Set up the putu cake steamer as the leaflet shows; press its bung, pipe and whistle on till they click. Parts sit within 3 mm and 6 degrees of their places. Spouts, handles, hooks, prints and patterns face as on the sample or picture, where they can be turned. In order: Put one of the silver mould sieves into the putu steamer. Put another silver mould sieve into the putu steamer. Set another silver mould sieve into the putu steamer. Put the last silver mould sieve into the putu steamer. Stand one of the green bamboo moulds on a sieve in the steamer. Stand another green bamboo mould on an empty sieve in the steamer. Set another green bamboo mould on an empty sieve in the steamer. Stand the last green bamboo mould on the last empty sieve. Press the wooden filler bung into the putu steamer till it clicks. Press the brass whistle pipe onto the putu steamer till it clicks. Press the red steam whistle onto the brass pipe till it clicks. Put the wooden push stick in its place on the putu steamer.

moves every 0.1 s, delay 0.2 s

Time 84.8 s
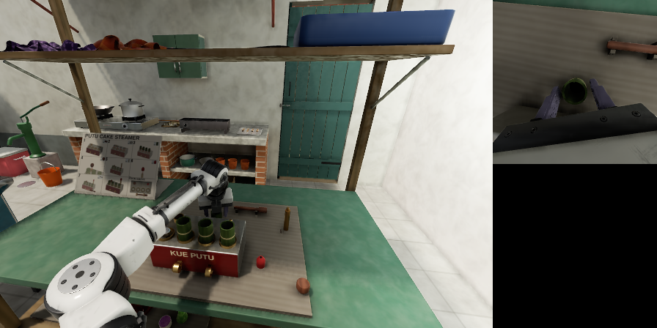C524 R470619407493594533598500522056e439576306 E520524

hold
hold
R500498499
R499488499e500492499
R499475499e501484498
R496462496e501479497
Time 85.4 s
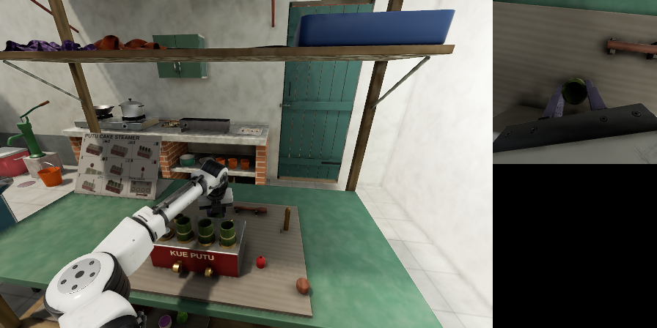C524 R470619406493594533598500522039e439576306 E520524

R492454490500498500500e498477492
R484453482500492500500e494477487
R478457474500487500500e490476480
R472465467500484500500e486479474
R468472463499483500500e484483470
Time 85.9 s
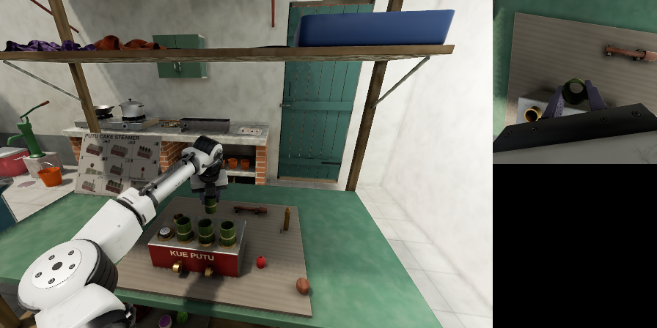C524 R465598401490594533596500529039e438566302 E520524

R466480460499483500500e482488465
R465487458499484500500e482492463
R466496459500487500500e481498461
R469502463500492500500e483502464
R475509470e485507468
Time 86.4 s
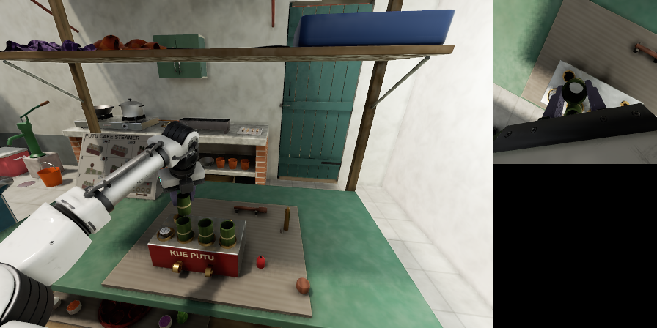C524 R449586380481594529583500555039e429557286 E520524

R483514478499499500500e489509477
R491511489
hold
hold
hold
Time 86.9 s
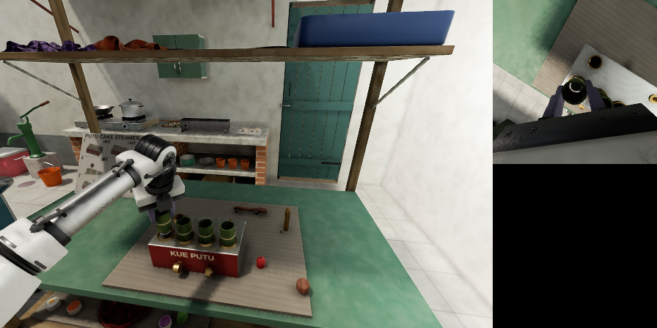C524 R439591368480594527580500559039e422561271 E520524

R499504500
R499509500
R499511501
R500510501
R501510500
R500509500
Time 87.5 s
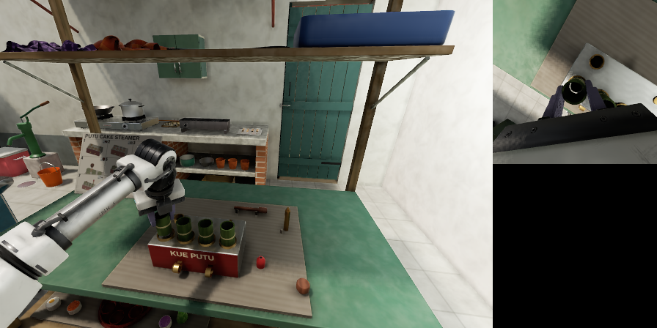C524 R439594368480594527580500559039e422563271 E520524

R500506500
hold
hold
hold
R500500500500500499510
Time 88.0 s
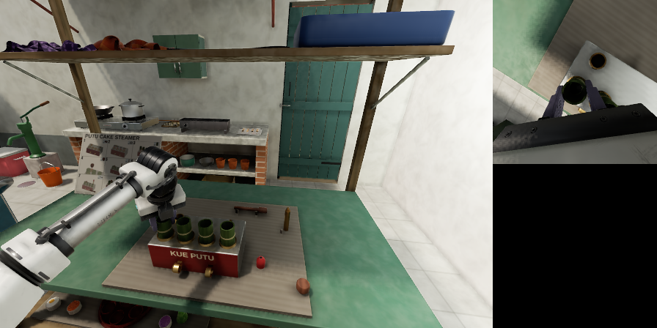C524 R439597368480594527580500559039e421565271 E520524

hold
R500500500500500500500
hold
hold
hold
R500493499
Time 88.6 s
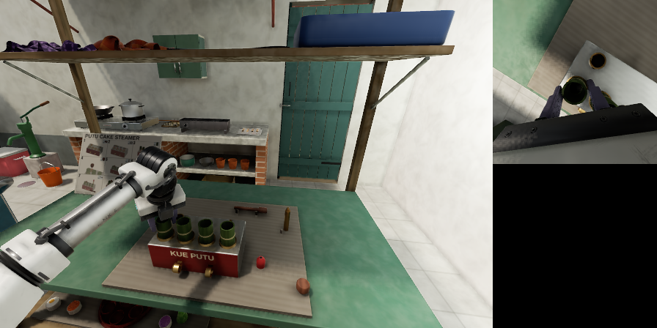C524 R439597368480594527580500559049e421565271 E520524

R501480497e503487499
R508470494500503500500e504483498
R519466491501508500500e503485496
R532472487502512500500e502489495
R544481483502515500500e500494494
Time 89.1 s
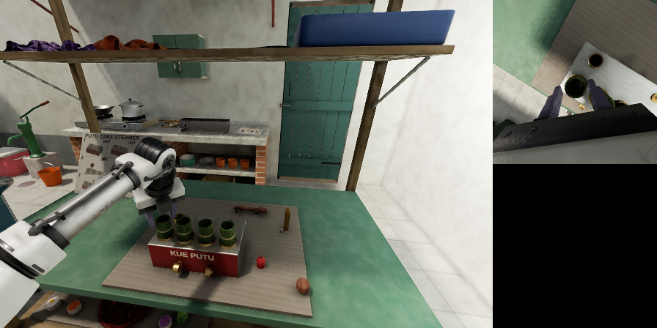C524 R440590367480594528581500558049e422560270 E520524

R552491481501516500500e500498498
R555497481501516500500e500501502
R556503482502516500500e501502505
R556506482502516500500e501503508
R556509482501516499500e502504512
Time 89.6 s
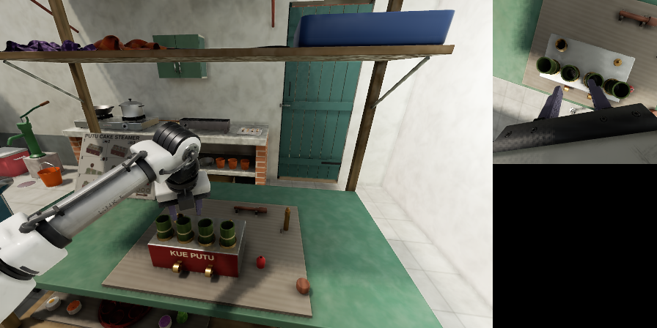C524 R463581359488593535594499535049e423557269 E520524

R555512483501517499500e504504515
R555514484502517500500e506503518
R554516484502516500500e507504521
R554518484502516499500e508506524
R553522485501516499500e511505527
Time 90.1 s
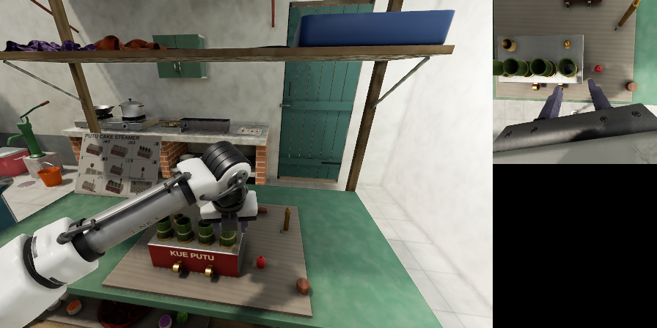C524 R492586350499592540600499506049e424559275 E520524

R552525487501516500500e512504529
R550528488502517500500e515508531
R547532490502517500500e515511531
R542538493502516500500e515514529
R534539497501514499500e512518524
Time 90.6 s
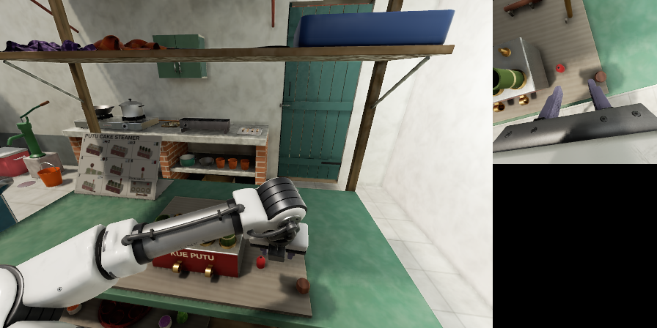C524 R520598343510590542597500477049e430561290 E520524

R522535500501512499500e507519515
R511524502501508500500
R504511501
hold
hold
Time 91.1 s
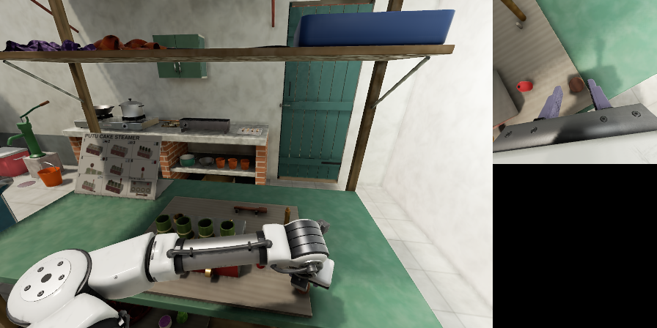C524 R536616342520589540589500455049e436569301 E520524

hold
hold
R501508502
R501516504500501500500
R501518504
R501514503
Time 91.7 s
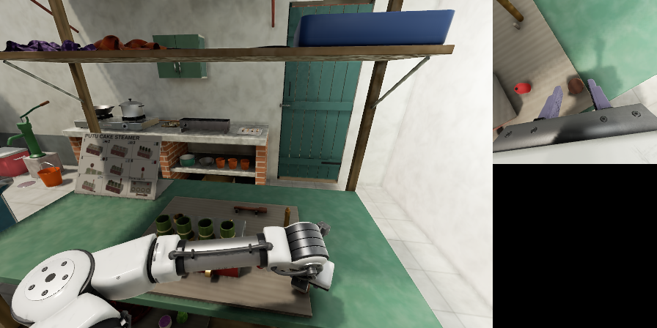C524 R536617342520589541589500454049e436570301 E520524

R501507502
R501502501
hold
R500500500500500500474
hold
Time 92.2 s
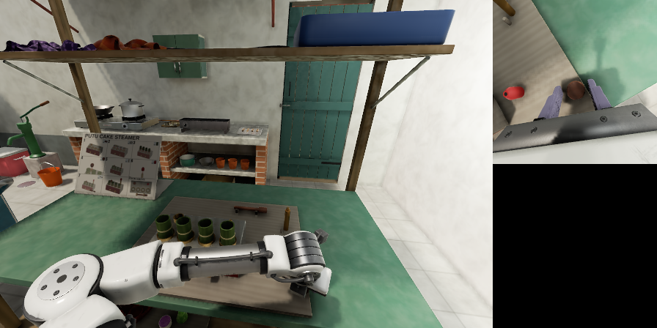C524 R537623343521589540589500454049e436573302 E520524

hold
hold
hold
hold
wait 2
R500498500
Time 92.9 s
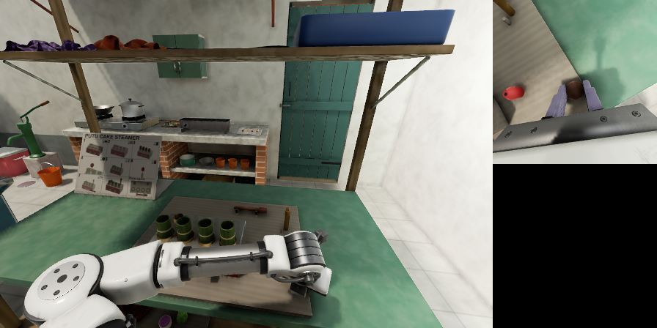C524 R536623344521589540589500454032e436573302 E520524

R500488500500499500500
R498475501500497500500
R494462503500494500500
R488453506500491500500e499473491
R480451510500489500500e496473486
R473453513500489500500e492479482
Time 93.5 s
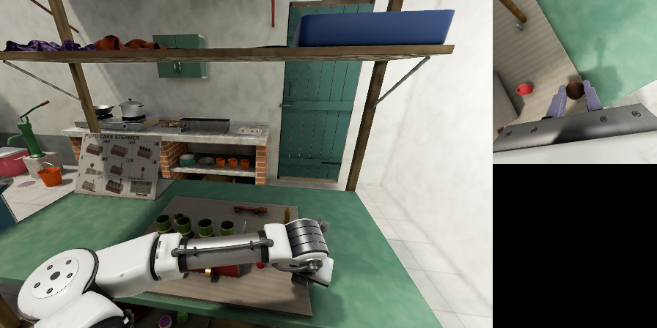C524 R535614344519589541591500458032e436569301 E520524

R466458516500489500500e490486480
R460464519500488500500e490489479
R456470521500488500500e489493479
R454474523500488501500e490495481
R452478524500488501500e491496482
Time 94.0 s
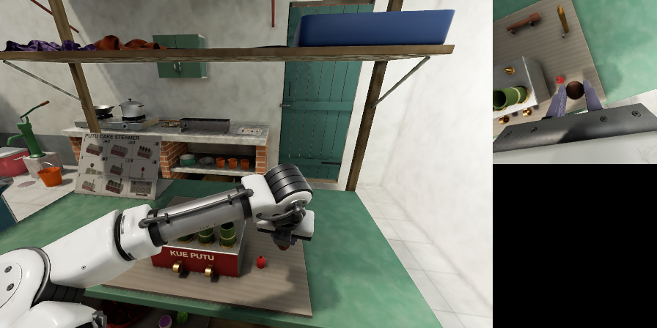C524 R520590351511589544597500477032e433558292 E520524

R450482524500489500500e492498483
R449486524501489500500e492500484
R448490524501488500500e494501487
R448494524500488501500e495501490
R448496525500489501500e496501493
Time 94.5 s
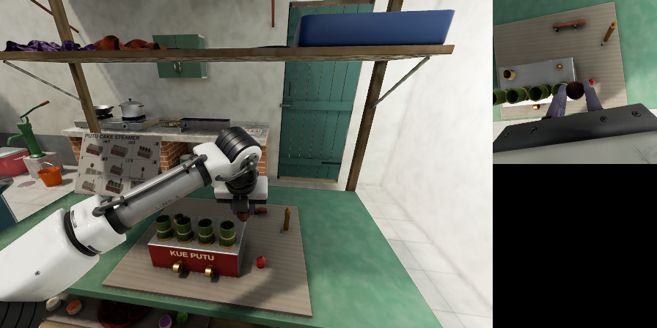C524 R494579363502589545600500497032e428557283 E520524

R448500525500489501500e497502495
R448504524500488500500e497504496
R449510524501488500500e498506499
R451515523501488501500e498508501
R455524521501489501500e498511503
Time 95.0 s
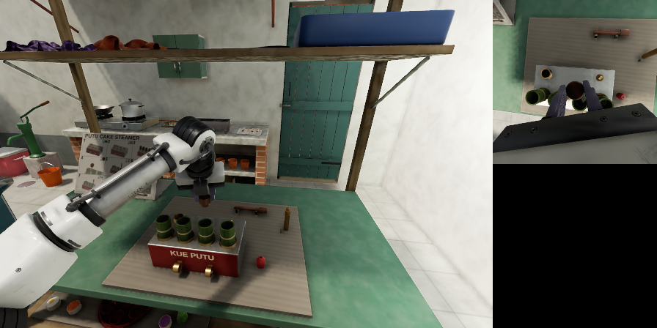C524 R467578375492589544598500518032e426558279 E520524

R462530518500489500500e497513501
R474533512500491500500
R486529507500493501500
R495518503
hold
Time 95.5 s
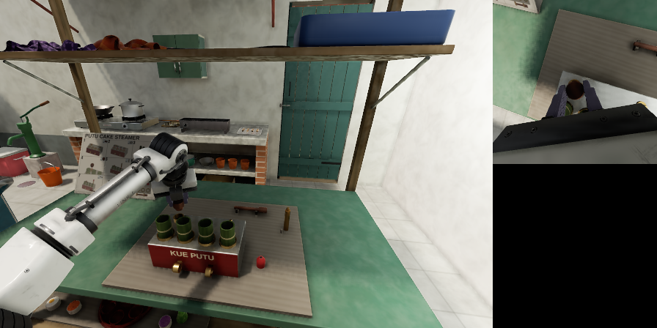C524 R445591385483589542593500538032e425564280 E520524

hold
hold
hold
R500504500
R501509500501500499500
R500511500
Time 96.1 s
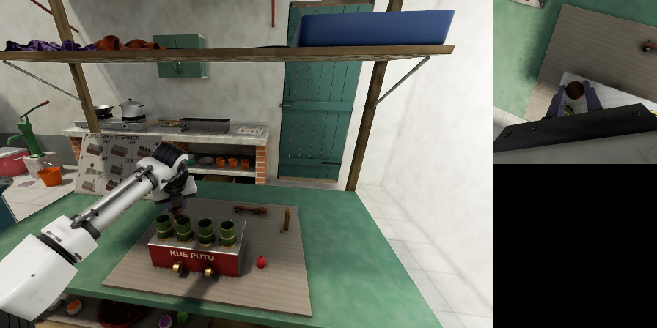C524 R443595386481589541592500540032e424567280 E520524

R500511500
R500511500
R500511500
R500513500
R500517500
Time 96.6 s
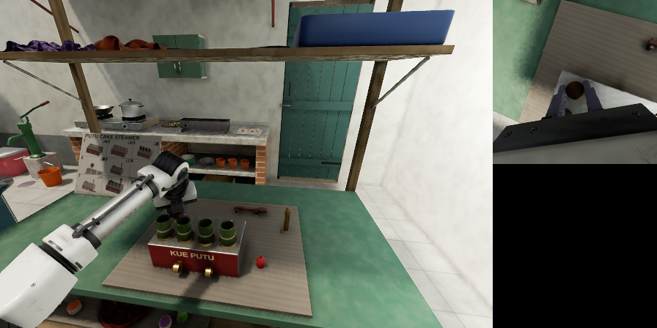C524 R443600386482589542591499540032e423570280 E520524

R500518500e499504499
hold
hold
hold
R500520500
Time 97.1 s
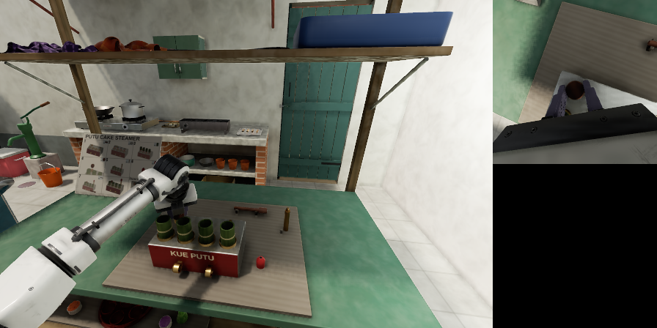C524 R443601386481588544591499541032e423570279 E520524

R500524501
hold
R500522501
hold
hold
R500523501
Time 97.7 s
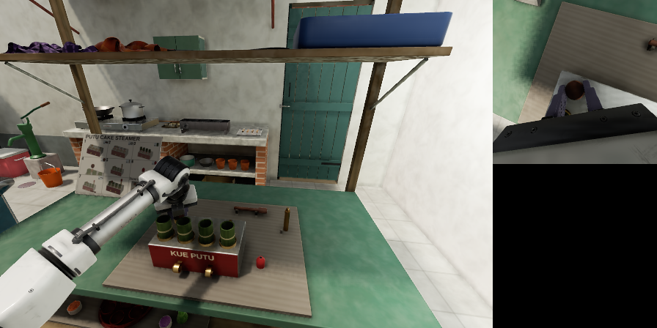C524 R443602386481587545591499540032e423571279 E520524

R500525501
hold
hold
R500527501
R500528501
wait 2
R500521501
R500513501
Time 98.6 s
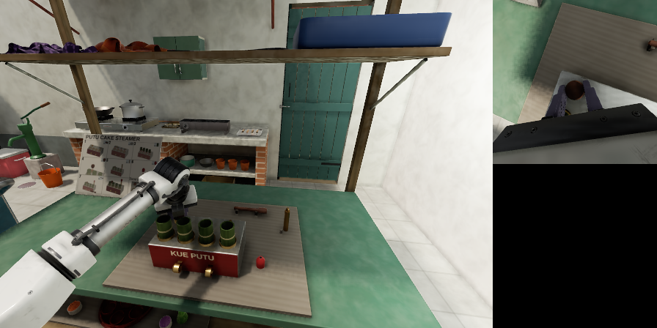C524 R443602387481587546591499540032e423572279 E520524

R500506501
R500500500
R500498500
hold
R500499500
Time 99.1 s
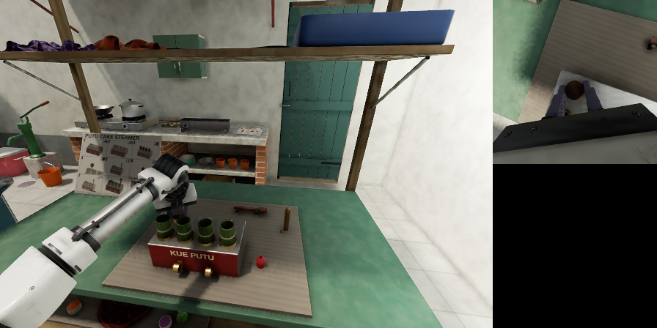C524 R443601385482589542591499540032e423570279 E520524

hold
hold
R500502500
R500503500500500500510
hold
hold
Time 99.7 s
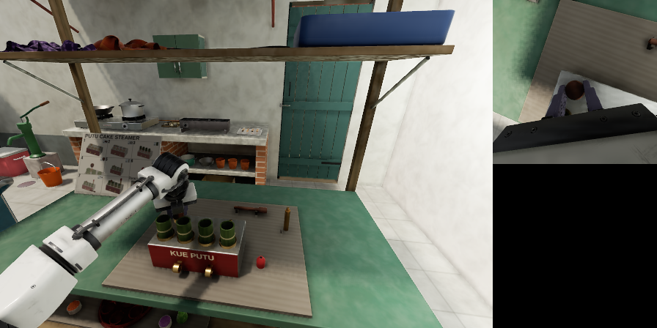C524 R444601386482589542591499540032e423570280 E520524

hold
hold
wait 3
R500499500
R500493500
R500487500500500500471e502490501
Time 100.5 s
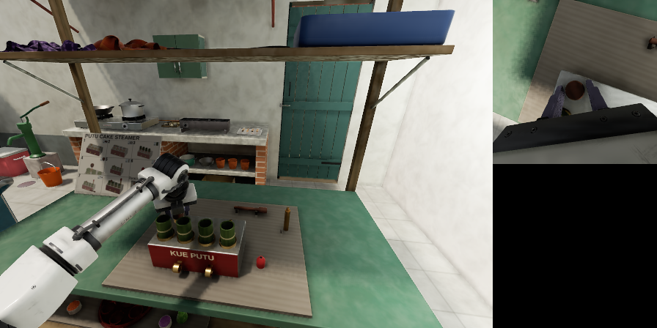C524 R444602385482589542591499540042e423571279 E520524

R499485502
R499487504
R499493503
hold
hold
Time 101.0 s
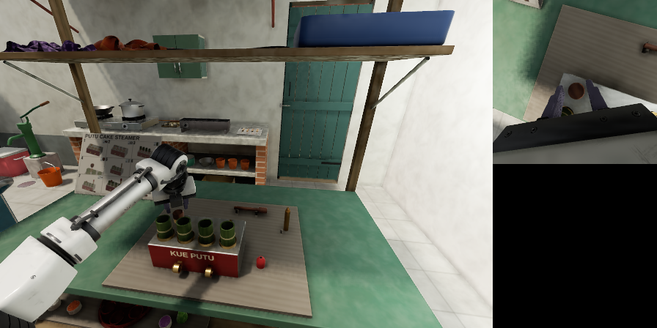C524 R443596386482589542591499540038e424567280 E520524

hold
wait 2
R500505500
R500509500
R500511500
R500513500
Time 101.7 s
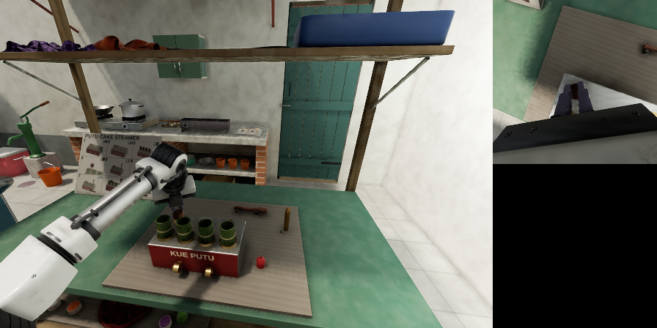C524 R443596386482589542591499540013e424567281 E520524

R500517500
R500521500
R500522500
hold
hold
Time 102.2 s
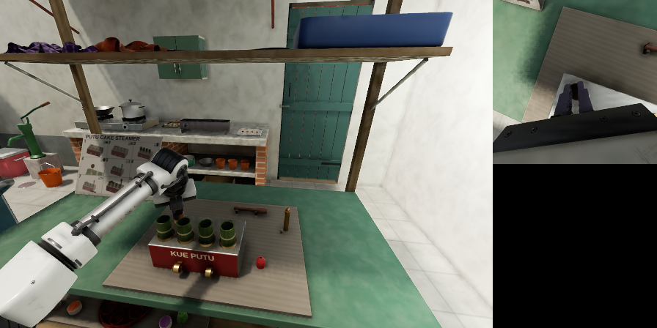C524 R443597387481588544591499540013e424569281 E520524

R500508500
R502496501496500499516e504491505
R510484501499502499500e504488504
R521475502503504500500e504488503
R535480502506507500500e503493504
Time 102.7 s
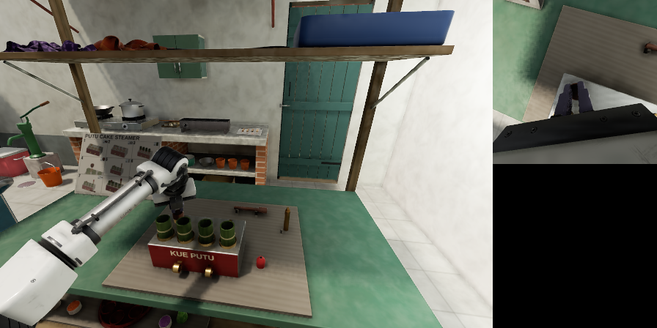C524 R443597386481589542591500540013e424568280 E520524

R548489504507509501500e504497507
R554495504508510501500e504500509
R556499504508510501500e505503512
R556501504508510500500e506503514
R556503504507510500500e508502516
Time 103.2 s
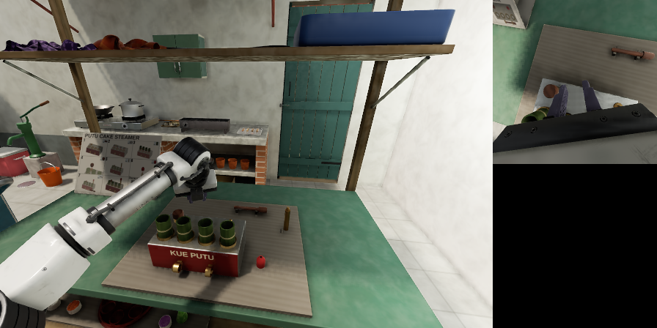C524 R463588388486584553596498528029e426564283 E520524

R555503504508510501500
R555504505508510501500
R555506505508510501500
R556507505508511501500e514504522
R555508505508511501500e516504523
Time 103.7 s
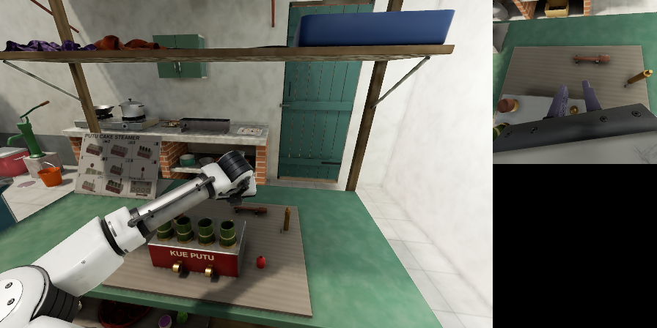C524 R492590391496575566599497510029e431566292 E520524

R555509506508510500500e517506524
R554510507508510500500e518507524
R551512507508509501500
R540513508506508501500
R529513508505506500500
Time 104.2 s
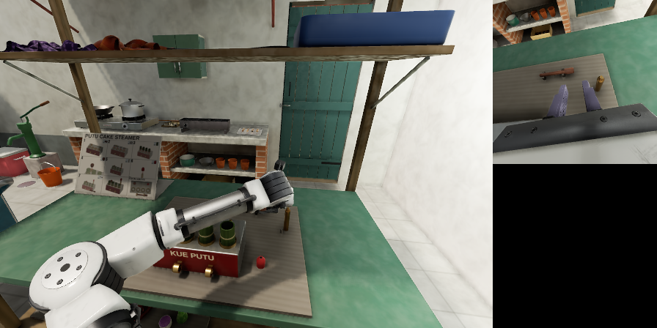C524 R521594394508565576600498491029e440569305 E520524

R514508505503504500500
R505503501
hold
hold
R500507505
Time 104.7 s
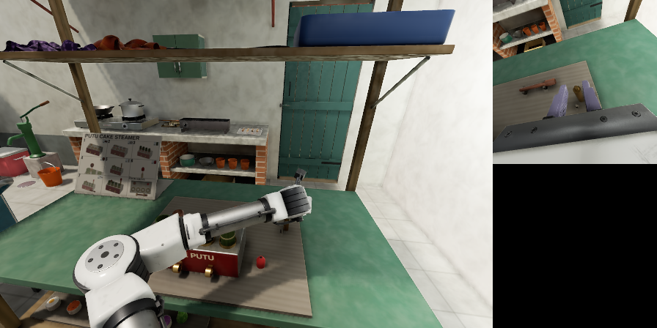C524 R534599398515559580598500482029e445572312 E520524

R501514509
R502515510
R502512508
R501507504
hold
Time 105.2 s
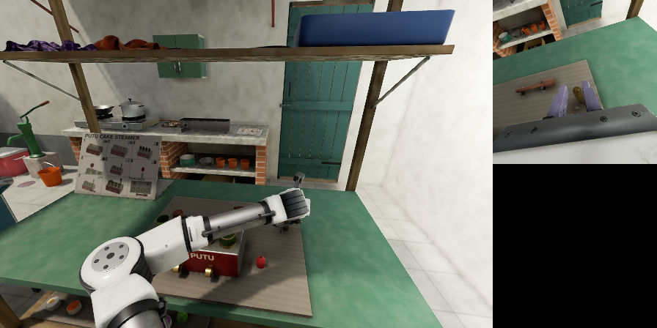C524 R534603400514559579598500482029e446575313 E520524

hold
R500500500500500500472
hold
hold
hold
hold
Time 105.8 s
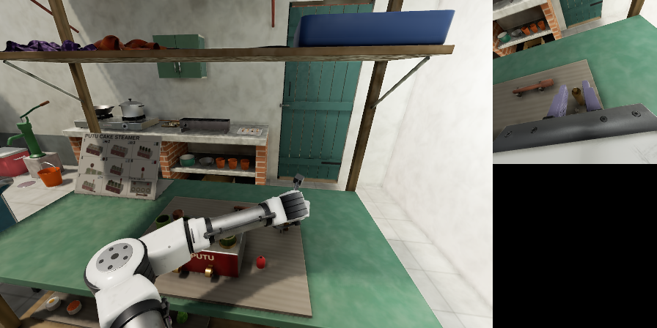C524 R535605402515559580598500482025e447576314 E520524

hold
R500498500
R500489500
R498478499500499500500
R490469496500497500500
R479466492500494500500
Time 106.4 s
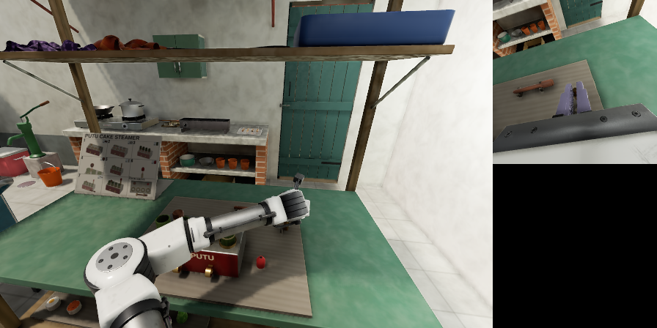C524 R535603401515559579598500482009e447575314 E520524

R467466488500492500500
R460468484500492500500
R455472482500492500500e477484470
R453475481500491500500
R452478481500491500500
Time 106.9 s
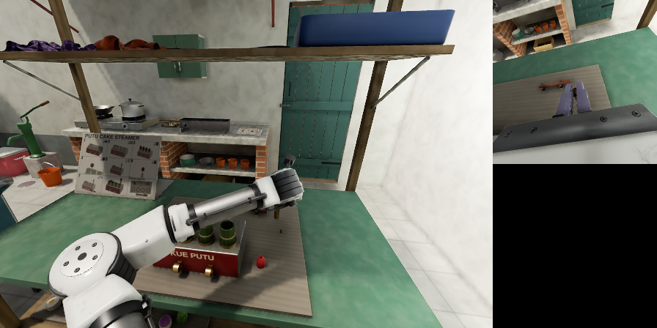C524 R522586396506559581600500492009e441566306 E520524

R452480481500491500500
R453485482500492500500
R457490483500493500500
R465498486500493500500
R474504490500494500500
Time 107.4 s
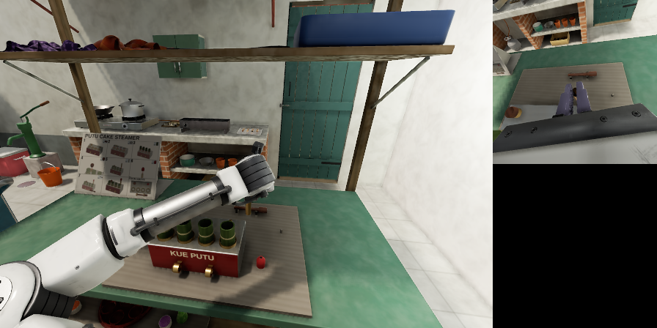C524 R497575386494559581600500507009e429562289 E520524

R486505495e495501489
R495503498
hold
hold
R500504500
